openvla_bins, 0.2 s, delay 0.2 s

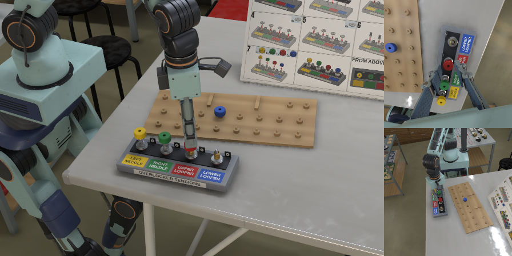R -5 9 1213, 8 77 63, 10 62 -78, 35. Base. Camera 870, -8 -77 -63

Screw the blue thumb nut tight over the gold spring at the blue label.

131 123 132 126 95 101 65 128 128 128
